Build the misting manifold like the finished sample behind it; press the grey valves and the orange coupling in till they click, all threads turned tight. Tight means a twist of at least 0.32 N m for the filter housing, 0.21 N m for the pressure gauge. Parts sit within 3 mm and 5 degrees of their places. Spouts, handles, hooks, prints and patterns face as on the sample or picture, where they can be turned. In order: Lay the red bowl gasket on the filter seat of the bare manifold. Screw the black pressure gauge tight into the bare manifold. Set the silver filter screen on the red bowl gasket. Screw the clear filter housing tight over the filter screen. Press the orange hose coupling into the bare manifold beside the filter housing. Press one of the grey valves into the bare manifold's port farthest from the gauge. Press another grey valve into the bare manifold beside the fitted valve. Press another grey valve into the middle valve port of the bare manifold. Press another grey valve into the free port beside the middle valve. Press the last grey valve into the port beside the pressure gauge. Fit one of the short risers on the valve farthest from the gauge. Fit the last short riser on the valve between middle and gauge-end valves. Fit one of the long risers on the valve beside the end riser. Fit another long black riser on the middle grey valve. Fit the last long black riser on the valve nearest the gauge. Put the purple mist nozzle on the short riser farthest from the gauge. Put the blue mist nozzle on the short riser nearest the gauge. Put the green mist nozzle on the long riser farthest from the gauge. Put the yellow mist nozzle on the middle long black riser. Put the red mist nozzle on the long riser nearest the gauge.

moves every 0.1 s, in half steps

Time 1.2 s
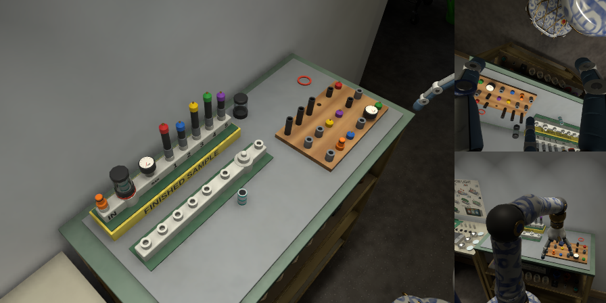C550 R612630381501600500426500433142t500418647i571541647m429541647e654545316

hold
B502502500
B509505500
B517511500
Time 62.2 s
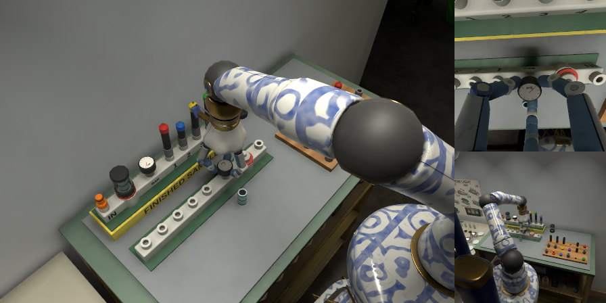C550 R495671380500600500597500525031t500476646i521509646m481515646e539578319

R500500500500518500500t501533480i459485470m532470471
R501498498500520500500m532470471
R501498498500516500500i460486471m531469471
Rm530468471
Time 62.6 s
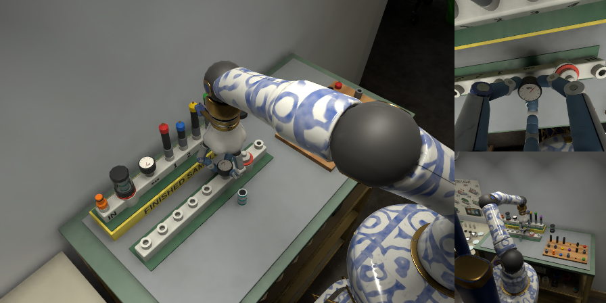C550 R495671380500600500599500515030t500477646i521508645m483515646e538579318

Rt501532481i459487471m529467471
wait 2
R500496500500488500500t500517492i478491488m517480488
R500496500500476500500t500500499i499500500m501500500
R501496498500482500500t500499500i501500500m500501500
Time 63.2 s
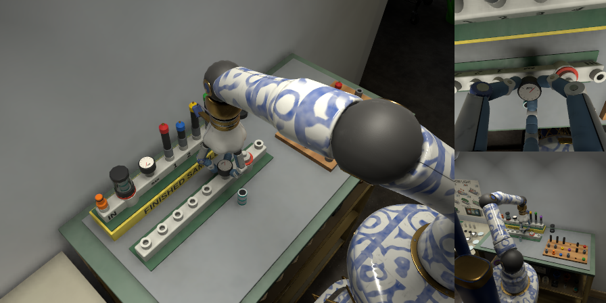C550 R495671380500600500597500524031t500476646i520509646m481515646e539578319

Rt500499500i502500500m500502500
Rt500499500i501500500
Rt500498499i501500499m499501499
Rt500493500i506504500m493502500
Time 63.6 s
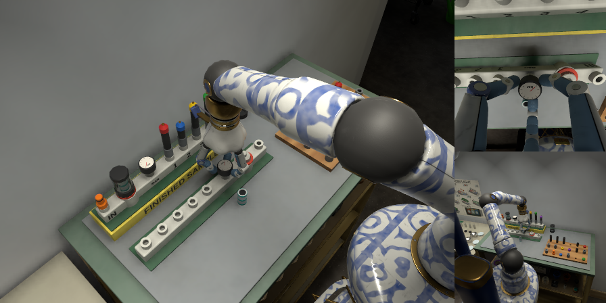C550 R495671380500600500596500527037t500473646i524511646m480517646e539577319

Ri506506500m492501500
R500496500t500496501m493500501
R500490500i501503500
R500476500m498499500e504494493
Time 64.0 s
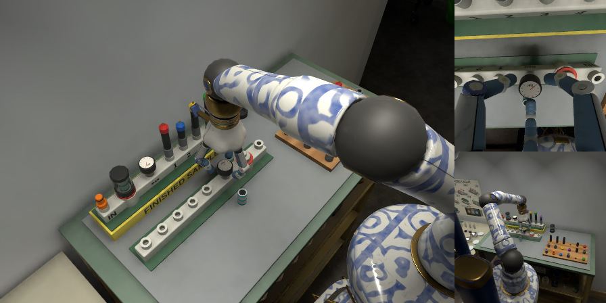C550 R495669380500600500596500527049t500468646i529516646m473517647e539577319

R502466501e507490492
R502476501
R500490500
hold
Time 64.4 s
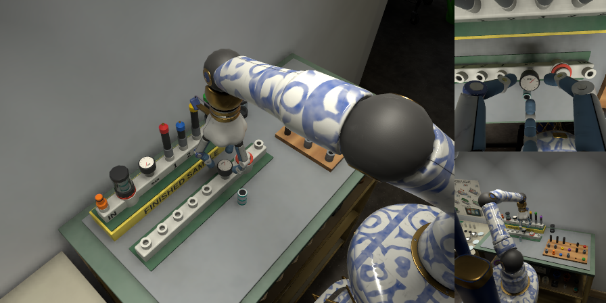C550 R495665380500600500596500527049t500468646i528516646m472516646e540576318

hold
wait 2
R500502500
R498502499
hold
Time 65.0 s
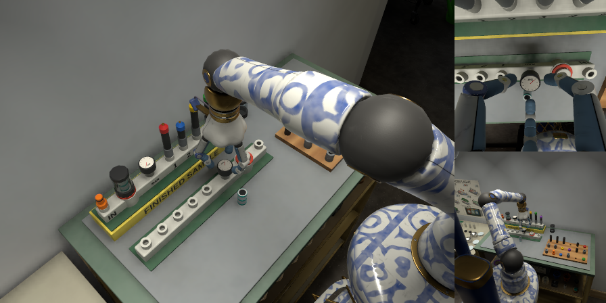C550 R495665380500600500596500527049t500468646i528516646m472516646e540576318

hold
hold
R507496492500492500500t500505500i496498500m504498500
R514494483500480500500
R515492481500456500500t500505500m504498500
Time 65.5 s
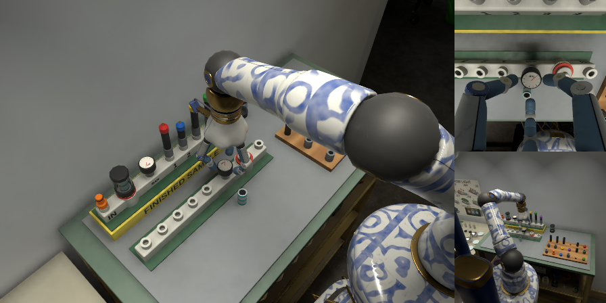C550 R496665378500600500594500534043t500471646i526515646m474515646e542574317

R513492484500434500500t500504500i497498500m504497500
R512494486500426500500t500502499i497498499m503498499
R512494486500424500500t500511496i486492494m514491494
R512494486500422500500t500501500i500500501m501500500
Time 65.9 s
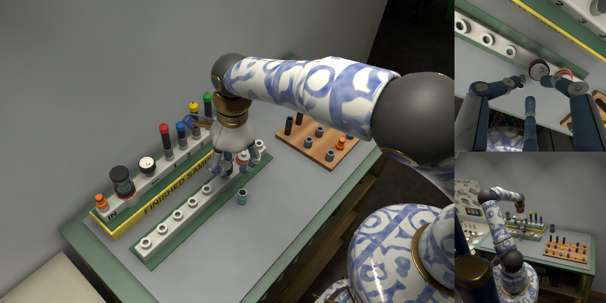C550 R499663375500600500564500577031t500476645i521512645m480512645e548568319

R512496486500422500500t500507498i492495497m509495497e525480505
R513498484500422500500t500495502i505503503m494503503
R511498483501422498500
R512502486503422499500t500495502
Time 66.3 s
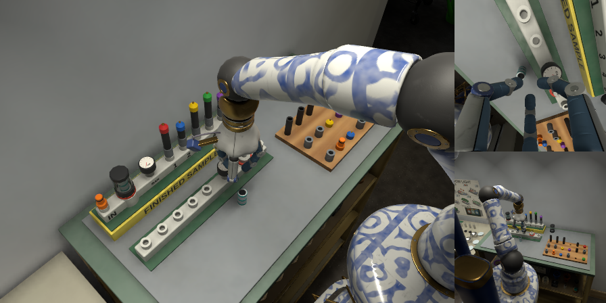C550 R502663371500600500510500599029t500477646i519511645m481511645e553563320

R510506485500422500500m497502501
R509510487500424500500
R508512490500424500500
R508516493500422500500
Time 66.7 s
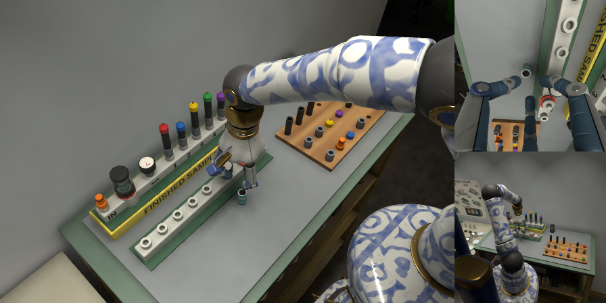C550 R504665369500600500453500588034t500475647i522512646m478512646e557560324

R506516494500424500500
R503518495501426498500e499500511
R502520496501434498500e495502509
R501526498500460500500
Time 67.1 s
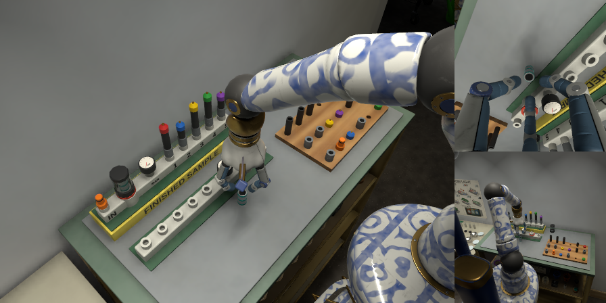C550 R505669367500600500414500551034t500475647i522512646m478512646e557560327

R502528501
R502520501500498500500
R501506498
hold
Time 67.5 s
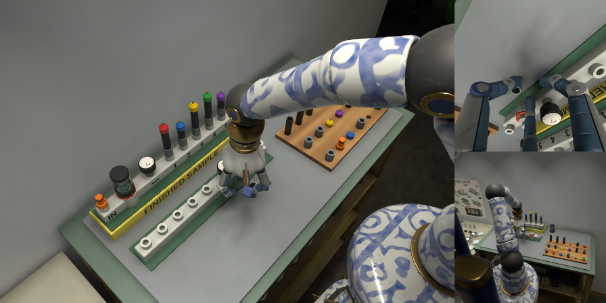C550 R505673367500600500411500545034t500475647i522512646m478512646e556561328

hold
hold
R513494509
R529488523
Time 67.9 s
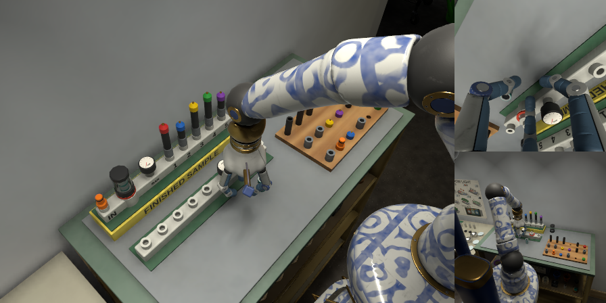C550 R506673368500600500411500545034t500475647i522512646m478512646e557560328

R543486533
R550488537
R538502530
R522518519
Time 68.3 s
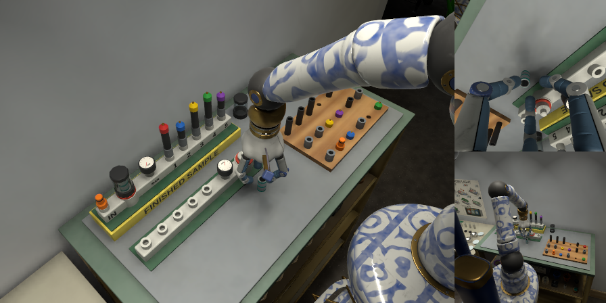C550 R515671375500600500411500545034t500475647i522512646m478512646e561557332

R510516508
hold
hold
hold
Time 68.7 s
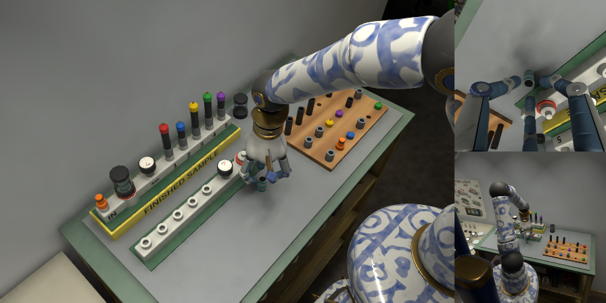C550 R516673376500600500411500545034t500475647i522512646m478512646e561558333

R503514504
R506526506
R505532503
R502530501
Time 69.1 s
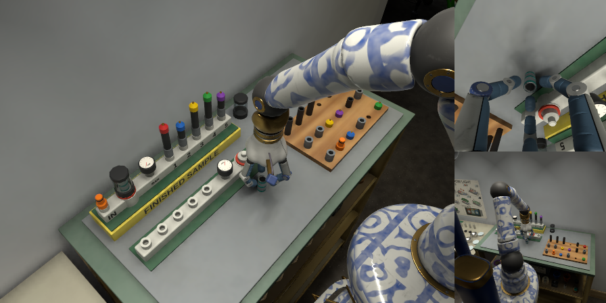C550 R517678377500600500411500545034t500475647i522512646m478512646e558560334

R500518500
hold
hold
hold
Rt500505500i496498500m504498500
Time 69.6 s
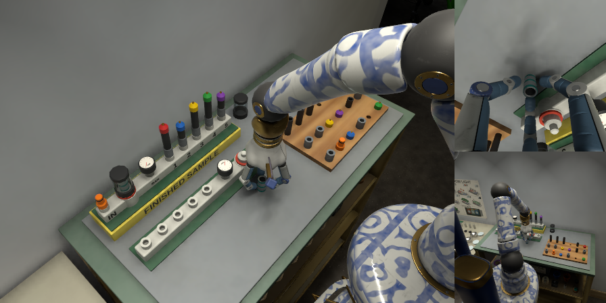C550 R517680377500600500411500545034t500475647i522512646m478512646e557560335

hold
Rt500505500i496498500m504498500
Rt500505500i496498500m504498500
Rt500505500i496498500m504498500
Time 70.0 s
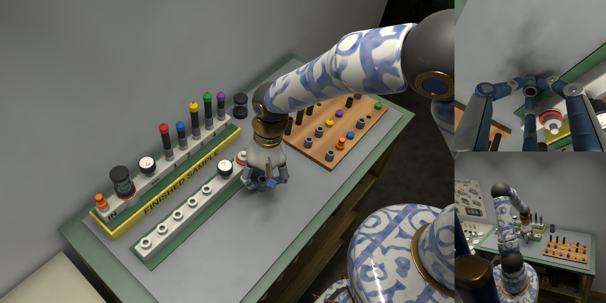C550 R517680377500600500411500545024t500481647i518510646m482510646e557560335

Rt500505500i496498500m504498500
Rt500505500i496497500m504497500
Rt500501500i499499500m501499500
Rt500506497i492495496m508495496
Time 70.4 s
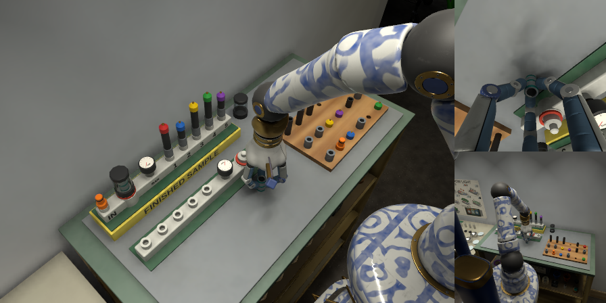C550 R517680377500600500411500545018t500485647i515509647m485509647e557560335

Rt500512493i484491490m516491490
Rt500516491i480488487m520489487
hold
R500490500m518490489
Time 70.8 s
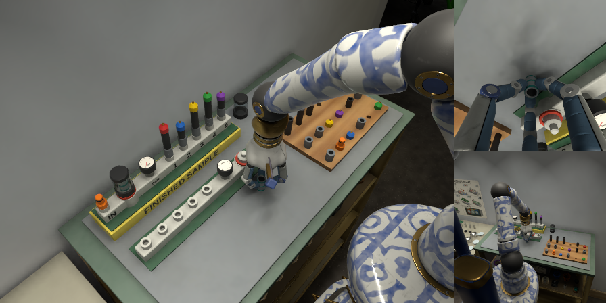C550 R517680377500600500411500545014t500486646i514509646m487508646e557560335

R499476502
R498466504500492500500
R495466509500478500500
R491468513500468500500e511494501
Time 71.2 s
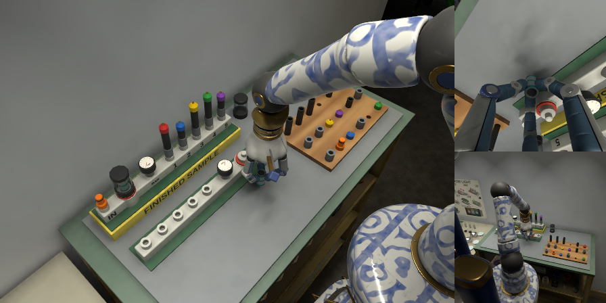C550 R516675377500600500409500541014t500486646i514508646m487508646e560558334

R489470517500466500500
R488472518500466500500
R488474521500466500500
R486476522500466500500
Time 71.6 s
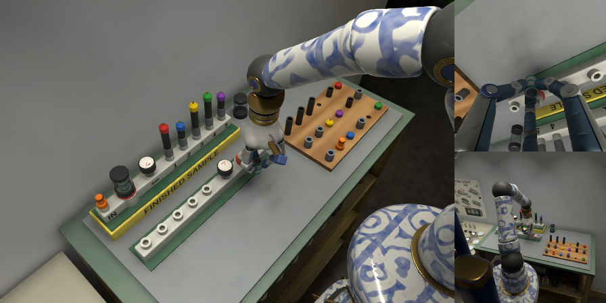C550 R514669381500600500401500516014t500486646i514508646m487508646e562558336

R485478524500466500500
R483480523500466500500
R483480523500466500500m518491489
R484482525502466501500
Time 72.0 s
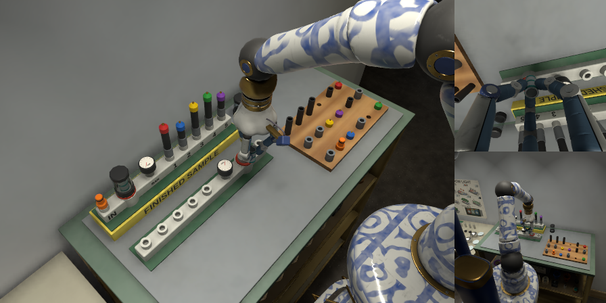C550 R510663386500600499401500487014t500486646i514508646m487508646e561559340

R483484527502468501500
R485490524500474500500
R487504520
R491510513500496500500
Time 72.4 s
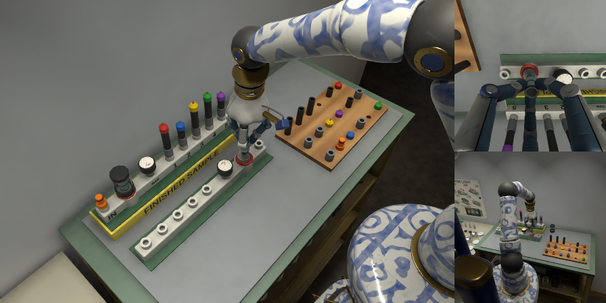C550 R507662392500600500405500470014t500486646i514508646m487508646e560561343

R494506506
R499500502
hold
Rt500514493i480488487m519492490
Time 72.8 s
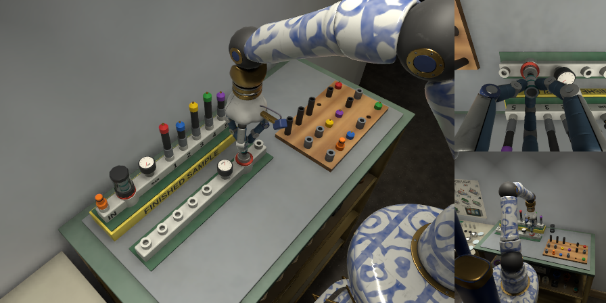C550 R506662393500600500405500469014t500486646i514508646m487508646e559561344

R503502499
R505504498
R504506497
R501508498
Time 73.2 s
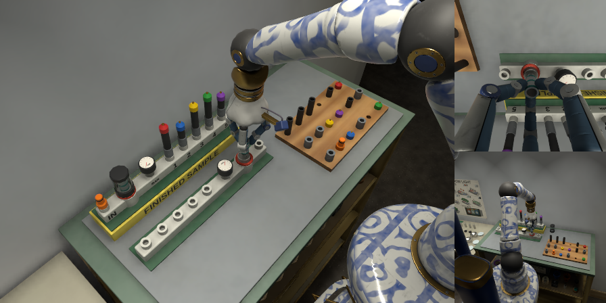C550 R507664392500600500405500469014t500486646i514508646m487508646e559561344

R500510500
R501512503
R501512503
R500514500
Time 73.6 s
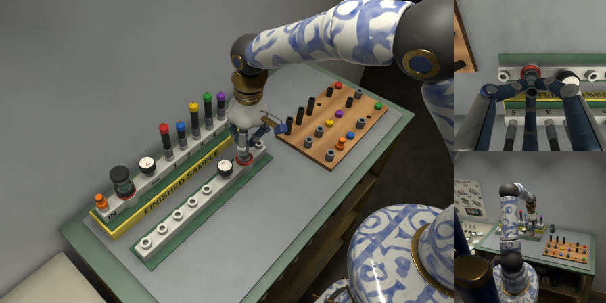C550 R507666392500600500405500469014t500486646i514508646m487508646e558562345

R500512500
R500510500
R502508501
hold
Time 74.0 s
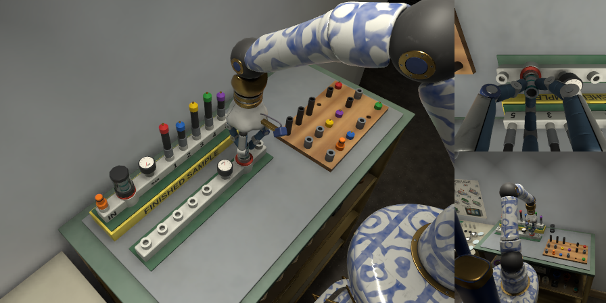C550 R507668392500600500405500469014t500487646i514508646m487508646e557563345

hold
R500502500t500510495i485491491m514493492
R500500500t500503499i494497498m505498498
Rt500499500i500501500m499500500
R500500500t500499500i501501500m499501500
Rt500498500i501501500m499501500
Rt500498500i502501500m498501500
Rt500493500i505502500m495503500
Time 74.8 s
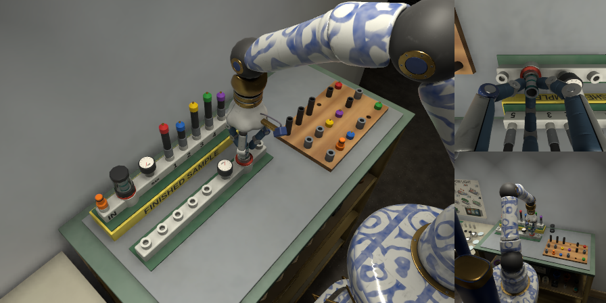C550 R506668393500600500405500469019t500484646i516510647m485509646e557563345

Rt500492500i506503500m493503500
Rt500493500i504502500m495502500
hold
R500498500t500498500i501501500m498501500
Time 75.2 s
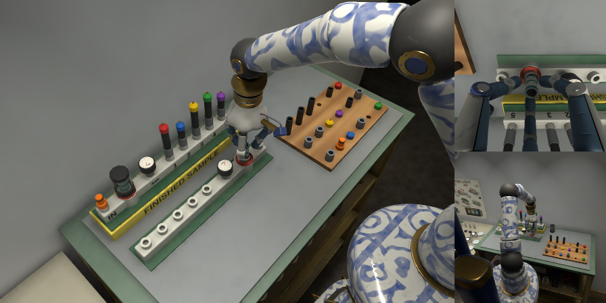C550 R506668392500600500405500469033t500476646i521512647m479512646e557563345

R500482500t500493500i506503500m494504500
R502462501t500491500i508505500m492505500
R512458520500492500500i507504500e513490498
R522466547500480500500
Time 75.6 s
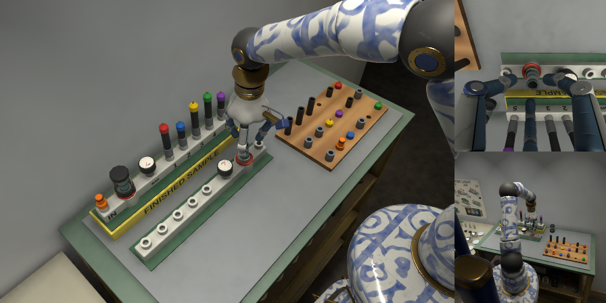C550 R507662394500600500406500467049t500467646i528516647m472516646e559561344

R527478563500472500500
R529490571501466498500
R523498574501464498500
R512500577500464500500
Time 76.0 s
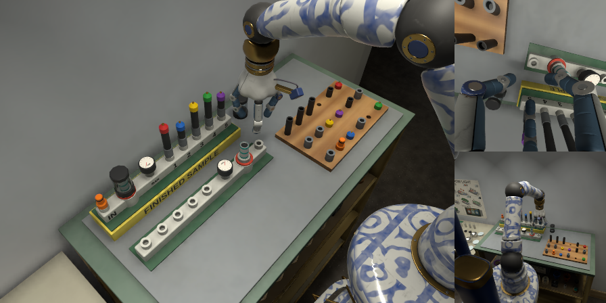C550 R512659407500600500415500448052t500466646i530517647m471517646e561563353

R499498577502464501500
R489498578502464501500
R479500575502464501500
R474504572502464501500
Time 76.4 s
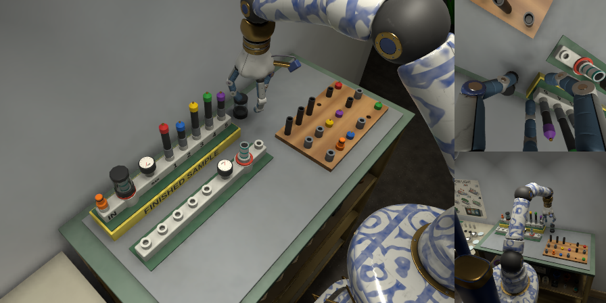C550 R511659426500600500435500424052t500466646i530517647m471517646e558571365

R471512569502466501500
R471522564502466501500
R480532548502476501500
R489538524502490501500
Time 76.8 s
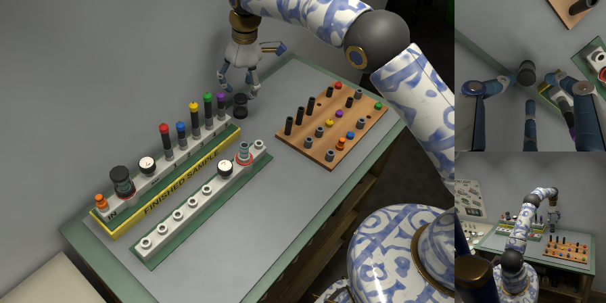C550 R505663439500600500454500411052t500466646i530517647m471517646e554586376

R496526507
hold
R500500500500500500500
hold
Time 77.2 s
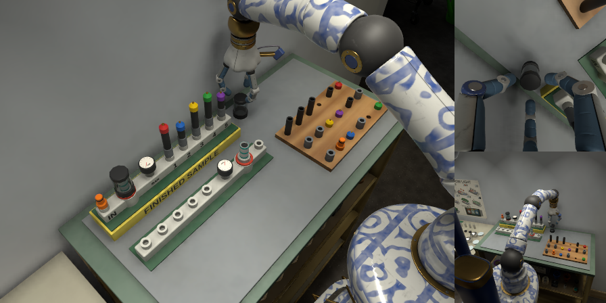C550 R504667440500600500455500411052t500466646i530517647m471517646e554588378

hold
R499512502
R499524502
R500528500
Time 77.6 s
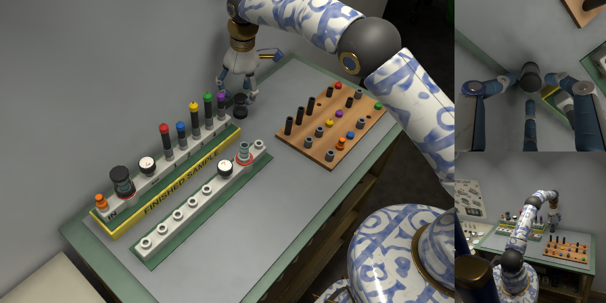C550 R504669440500600500455500411052t500466646i530517647m471517646e553589378

R500524500
R500516500
hold
hold
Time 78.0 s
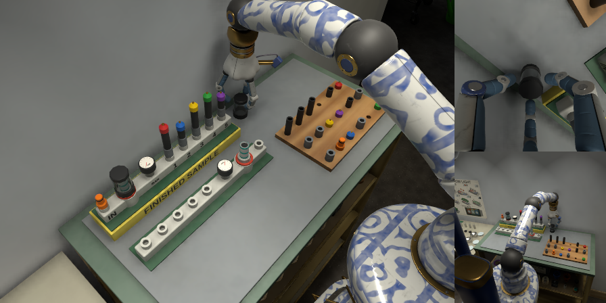C550 R504673440500600500455500411052t500466646i530517647m471517646e553590378

hold
Rt500504500i496498500m504498500
hold
Rt500504500i496498500m504498500
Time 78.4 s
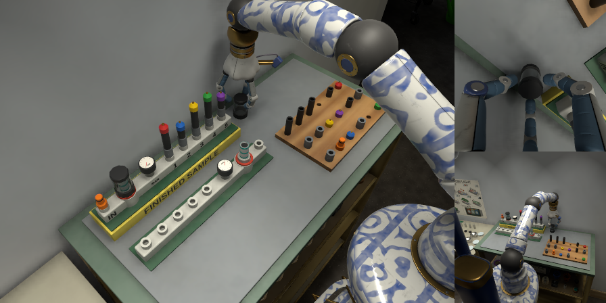C550 R504673440500600500455500411045t500470646i527515647m474516646e553590378

Rt500504500i496497500m504498500
Rt500504500i496497500m504498500
Rt500504500i496497500m504498500
Rt500504500i495498500m504497500
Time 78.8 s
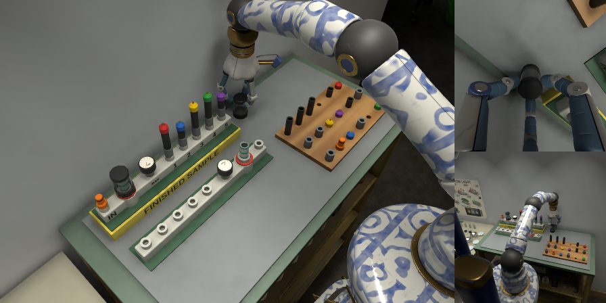C550 R504673440500600500455500411038t500473646i524513647m477514646e553590378

Rt500499500i500500499m504497500
Rt500504498i493496497m505496498
Rt500514494i482489491m516491492
Rt500518493i478487489m520489489
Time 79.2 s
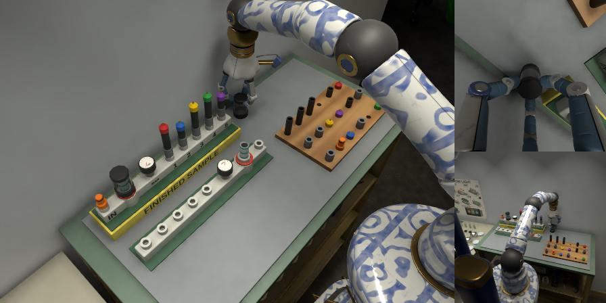C550 R504673440500600500455500411034t500475646i522512646m479512646e553590378

hold
R500486500500498500500
R501466498500496500500
R502440492500486500500e506476485
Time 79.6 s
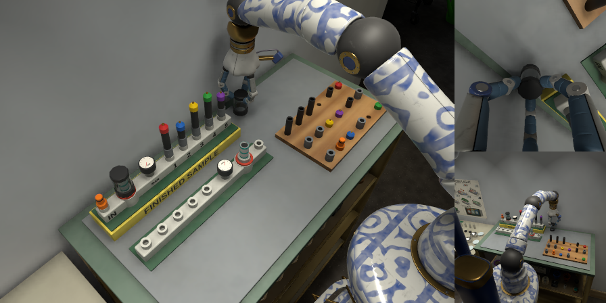C550 R504670440500600500456500410033t500475646i522512646m480512646e553589378

R502416483500470500500e510462478
R500408463500460500500
R501414441500456500500
R502432419500456500500t500518492i477486487m521488488
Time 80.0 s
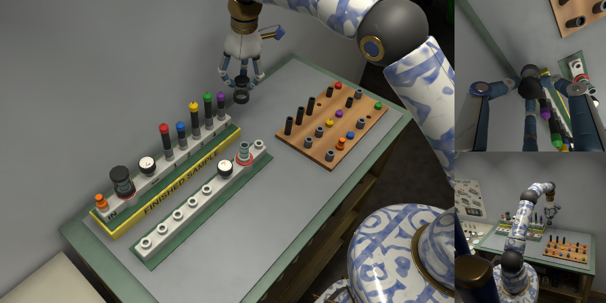C550 R504650431499600501486500401033t500475646i522512646m480512646e557577371

R503456403500456500500t500520491i475484485m524486486
R503472392498454499500t500523489i472483483m526485484
R504480390499454497500
R503488392499456497500i472483483
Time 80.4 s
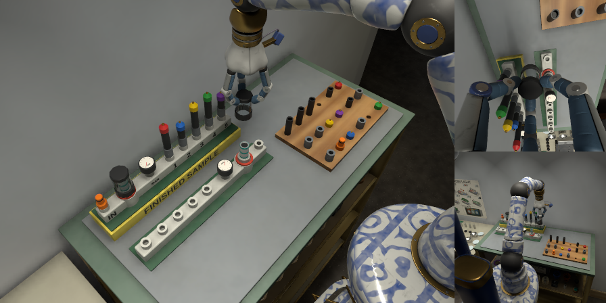C550 R505644407500600501521501402032t500475646i522512646m480512645e564562357

R502500396498458499500
R502514419498468499500
R501528453498482499500
R500530479
